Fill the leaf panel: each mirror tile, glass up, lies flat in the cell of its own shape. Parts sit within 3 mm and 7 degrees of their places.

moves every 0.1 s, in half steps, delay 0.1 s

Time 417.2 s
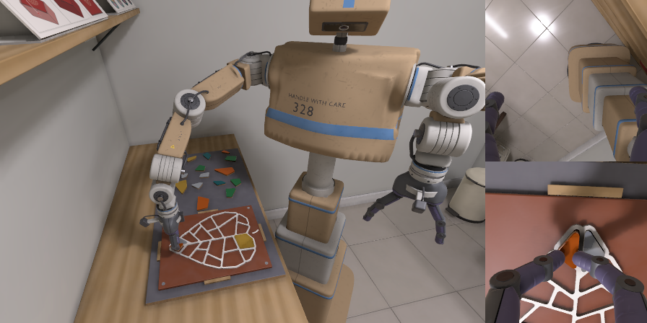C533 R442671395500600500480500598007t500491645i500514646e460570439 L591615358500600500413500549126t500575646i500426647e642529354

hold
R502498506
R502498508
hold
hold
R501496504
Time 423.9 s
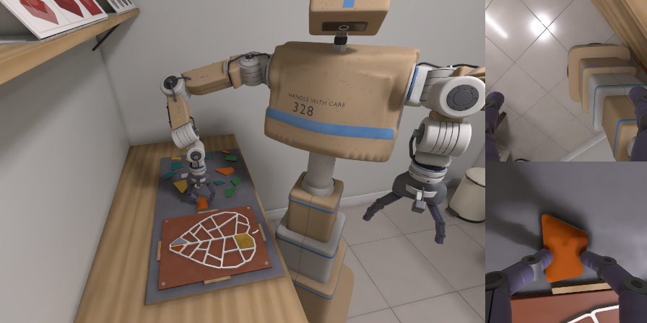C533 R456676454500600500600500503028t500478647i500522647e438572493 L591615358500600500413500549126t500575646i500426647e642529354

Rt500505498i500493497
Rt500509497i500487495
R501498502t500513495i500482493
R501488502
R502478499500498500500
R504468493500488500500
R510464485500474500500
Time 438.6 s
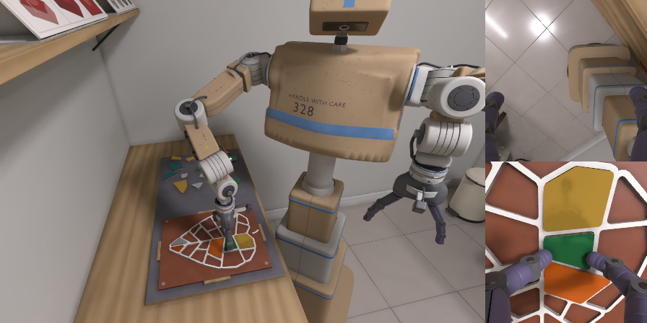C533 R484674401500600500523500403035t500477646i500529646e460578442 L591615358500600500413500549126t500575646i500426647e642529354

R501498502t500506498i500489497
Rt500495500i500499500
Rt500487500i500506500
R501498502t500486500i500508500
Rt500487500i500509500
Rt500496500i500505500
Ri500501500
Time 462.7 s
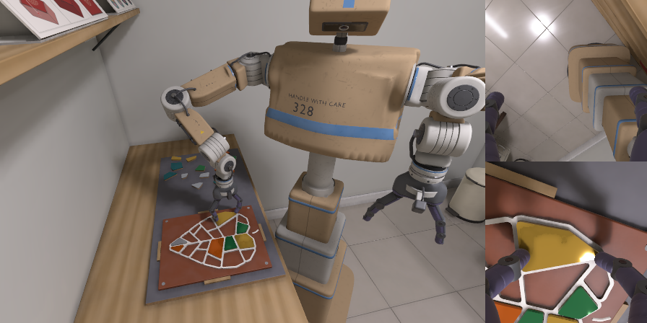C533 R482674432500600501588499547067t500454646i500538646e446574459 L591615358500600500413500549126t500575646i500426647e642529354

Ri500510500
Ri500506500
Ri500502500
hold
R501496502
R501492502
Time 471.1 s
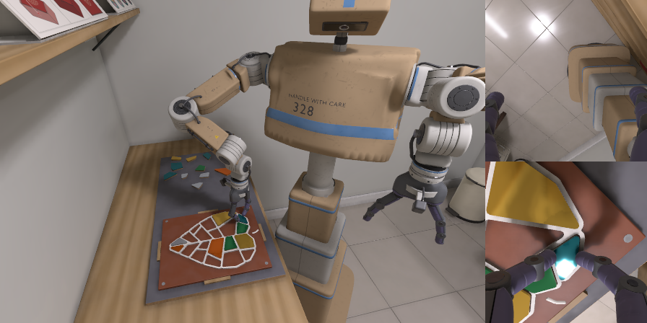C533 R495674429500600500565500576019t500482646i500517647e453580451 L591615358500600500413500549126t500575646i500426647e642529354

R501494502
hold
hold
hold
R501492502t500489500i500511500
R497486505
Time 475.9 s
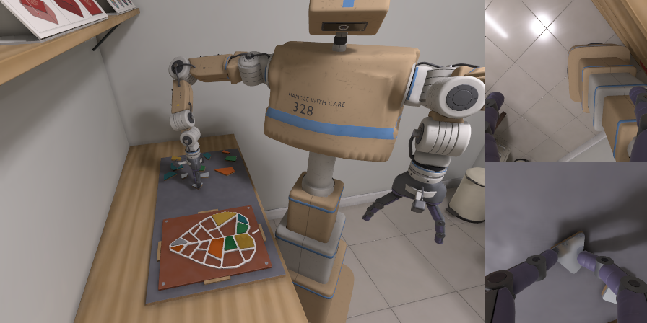C533 R446676483500600500463500593020t500483646i500519647e442563518 L591615358500600500413500549126t500575646i500426647e641529354

R510476485500514500500
R522480467500526500500
R537484441500544500500
R549486424500558500500e478518425
R557484409500568500500e479520398
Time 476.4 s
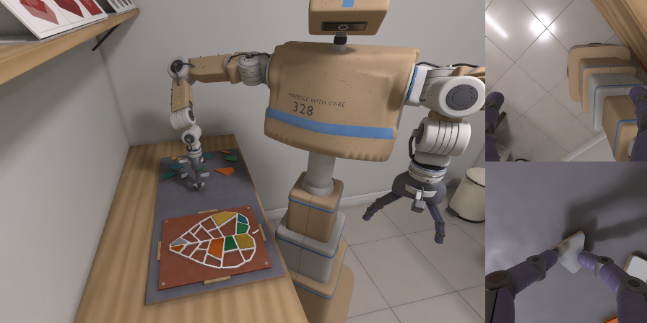C533 R450672476500600500481500598020t500483646i500519647e441563515 L591614358500600500413500549126t500575646i500426647e641529354

R559482402502574499500
R561486401502576499500
R561490401500576500500
R563494401500578500500
R563496401500578500500
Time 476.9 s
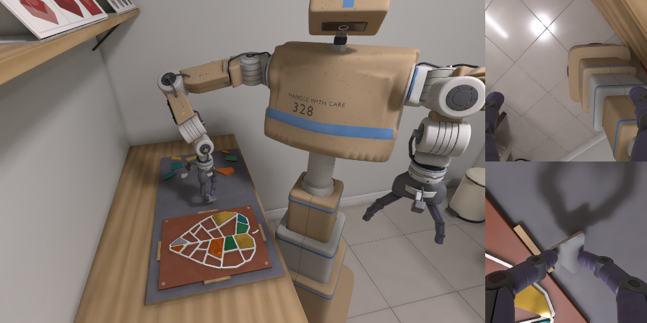C533 R463669453500600500538500592020t500483646i500519647e438569486 L591615358500600500413500549126t500575646i500426647e641529354

R564498398500578500500
R562498399500578500500
R561498401500576500500e552514398
R561496401498578501500
R561496401498578501500e568504403
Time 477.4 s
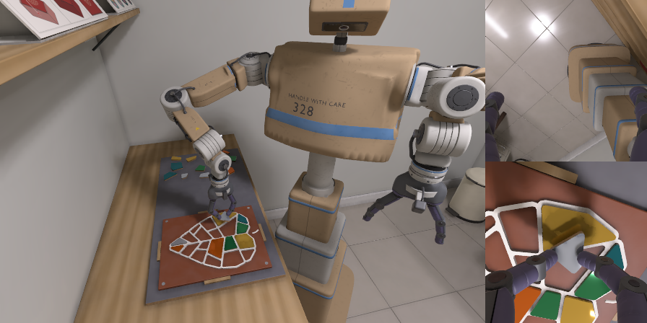C533 R481669424500600501591499540020t500483646i500519647e447575457 L591615358500600500413500549126t500575646i500426647e641529354

R562498403500578500500e574500410
R556498405498572501500e577504422
R550498415498564501500
R541500434498552501500
R530502454498540501500
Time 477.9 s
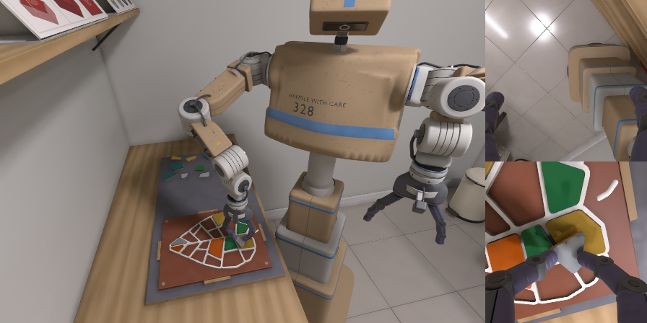C533 R495669398500600501597500475020t500483646i500519647e466576435 L591615358500600500413500549126t500575646i500426647e642529354

R516508475498524501500
R505510490498510501500
R499506498
hold
R501498502
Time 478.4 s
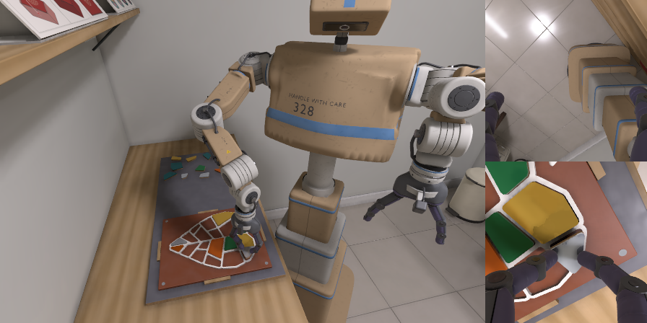C533 R500671390500600500590500456020t500483646i500519647e474578431 L591615358500600500413500549126t500575646i500426647e642529354

hold
hold
R499500504
R499502504
R499506502
R499508502
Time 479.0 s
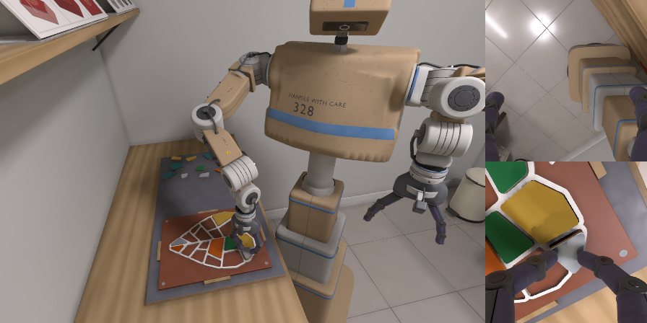C533 R500672390500600500590500457020t500483646i500519647e474579431 L591615358500600500413500549126t500575646i500426647e642529354

R499508504
R499506504
R499498502
R499496504
hold
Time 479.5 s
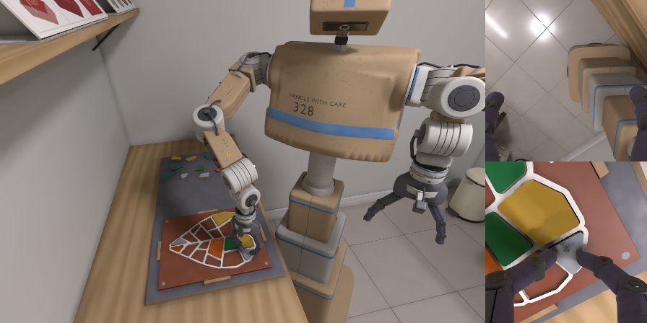C533 R500673390500600500590500457020t500482646i500519646e475579431 L591615358500600500413500549126t500575646i500426647e642529354

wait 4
R499498504
R500498506500502500500
R500500506
R499502504
hold
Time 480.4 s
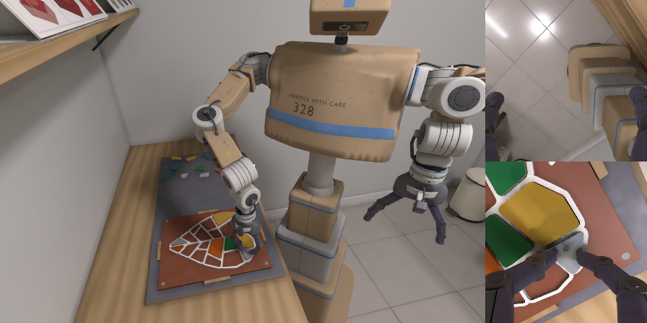C533 R500673391500600500590500456020t500482646i500519646e474579431 L591615358500600500413500549126t500575646i500426647e642529354

hold
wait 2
R499498504
R497498505
hold
R498498507
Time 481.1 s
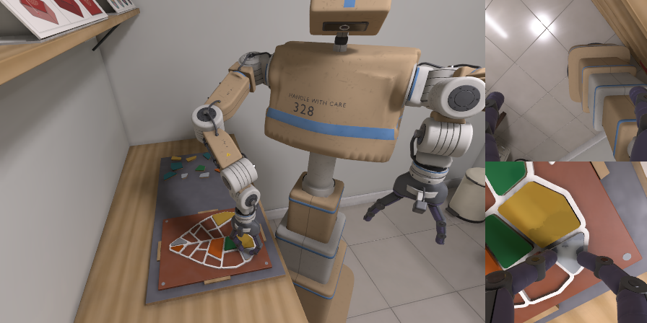C533 R500674391500600500590500456020t500483646i500519647e474580431 L591615358500600500413500549126t500575646i500426647e642529354

hold
hold
Rt500511496
R499498504t500507497i500487495
Rt500500499i500495498
Rt500495500i500502499
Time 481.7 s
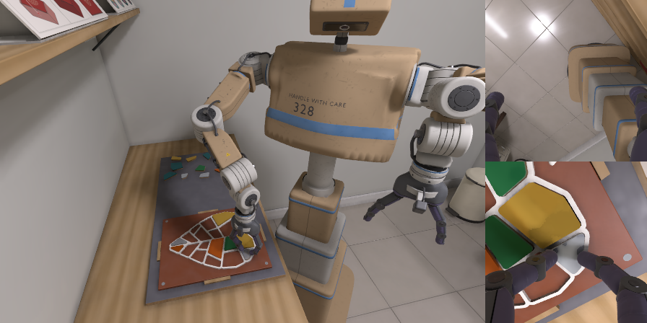C533 R500674391500600500590500456020t500483646i500519647e474580431 L591615358500600500413500549126t500575646i500426647e642529354

Ri500502500
Rt500495501i500503500
Rt500498500
R501494502i500501500
R501490502
hold
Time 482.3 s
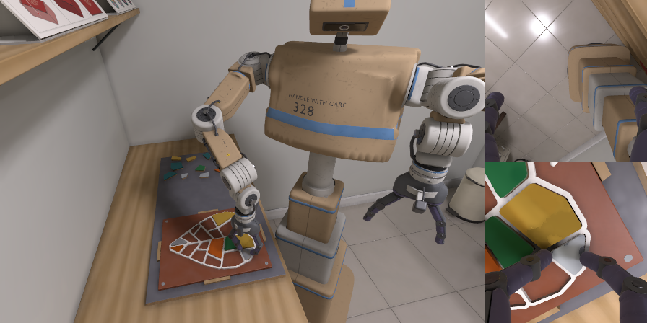C533 R499674391500600500590500456028t500478646i500522646e474580431 L591615358500600500413500549126t500575646i500426647e642529354

hold
hold
R501490502t500491500i500509500
R499486504
R493484519
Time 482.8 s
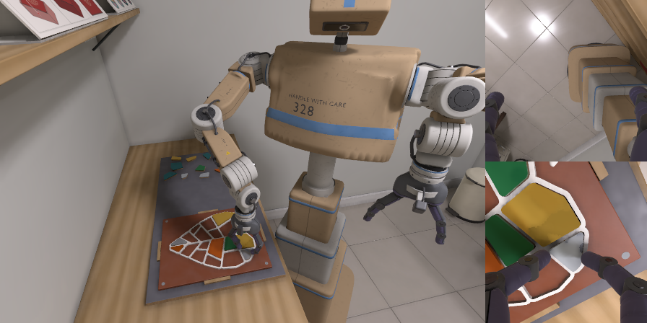C533 R500672391500600500590500456036t500473646i500526647e474579431 L591615358500600500413500549126t500575646i500426647e642529354

R484486540499498498500e462486519
R471488567499494498500e443482533
R461492588502494499500
R455496603502494499500
R452498609502492499500
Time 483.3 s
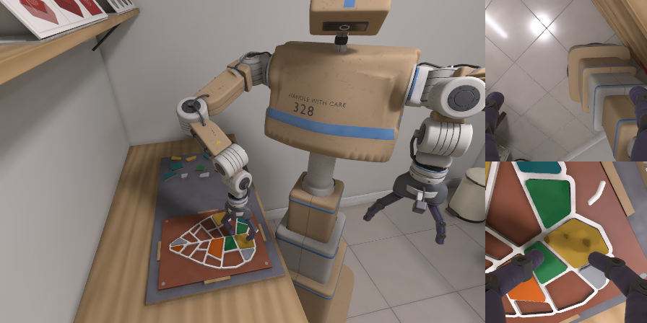C533 R494670403500600500591500459045t500469646i500531647e462576439 L591615358500600500413500549126t500575646i500426647e642529354

R452498614500492500500
R452498614500492500500
R453498611502492499500
R454498609502492499500e455486596
R453498611502494499500e461486609
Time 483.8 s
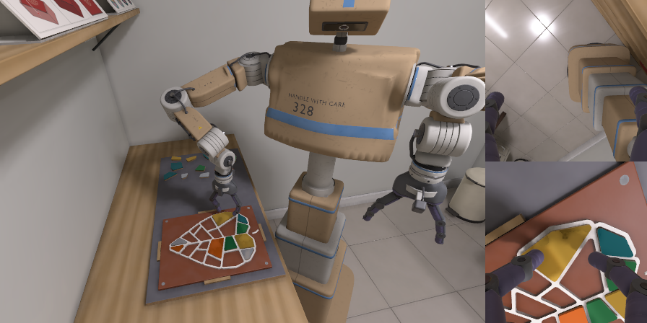C533 R481670435500600500594500466046t500469646i500531647e445576462 L591615358500600500413500549126t500575646i500426647e642529354

R452498609500494500500
R453500611500492500500
R453502613500492500500
R454506609500492500500
R453508611500492500500
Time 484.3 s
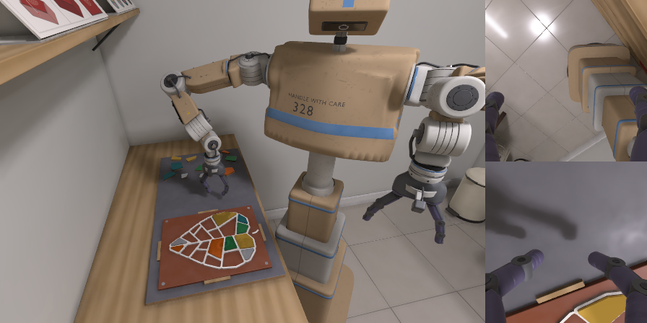C533 R468670464501600500596499472046t500469646i500531647e438571495 L591615358500600500413500549126t500575646i500426647e642529354

R453504611500492500500
R452500609501492502500
R456498602501492502500
R461498595500494500500
R469498573500496500500
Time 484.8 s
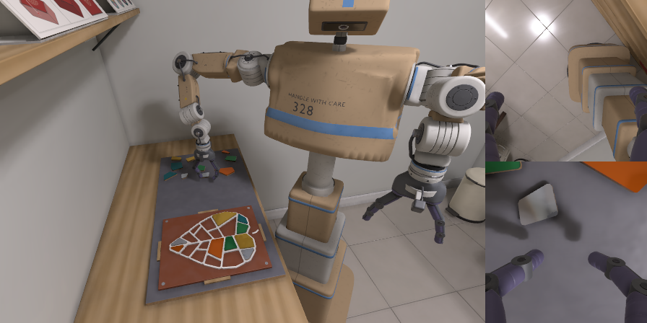C533 R456672492500600500598500479046t500469646i500531647e445559525 L591614358500600500413500549126t500575646i500426647e641529354

R479500556500496500500
R489502534
R496502516
R500500506
hold
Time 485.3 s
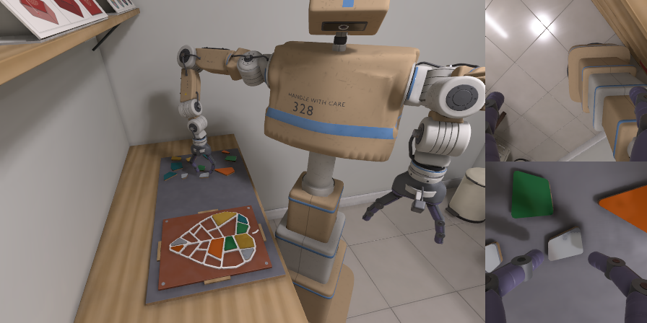C533 R451673503501600500598499481046t500469646i500531647e449554531 L590615358500600500413500549126t500575646i500426647e641529354

R502498501
hold
hold
hold
R504498499
R505498496
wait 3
